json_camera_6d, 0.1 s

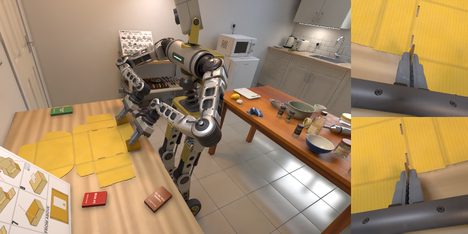R -306 4 1001, -66 74 15, -44 -54 71, 2. L -204 115 841, -62 78 10, -47 -47 75, 2. Base. Camera 1466, 10 -85 -53
{"right": {"position": [-0.306, 0.004, 1.001], "rotation": [-0.611, -0.402, -0.682, -0.443, -0.541, 0.715], "gripper": 0.002}, "left": {"position": [-0.204, 0.115, 0.841], "rotation": [-0.629, -0.412, -0.659, -0.473, -0.470, 0.745], "gripper": 0.002}, "base": [0.000, 0.000, 0.000]}

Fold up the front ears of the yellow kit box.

{"right": {"position": [-0.307, 0.000, 1.005], "rotation": [-0.712, -0.277, -0.645, -0.433, -0.551, 0.714], "gripper": 0.000}, "left": {"position": [-0.205, 0.112, 0.843], "rotation": [-0.713, -0.274, -0.645, -0.490, -0.462, 0.739], "gripper": 0.000}, "base": [0.000, 0.000, 0.000]}
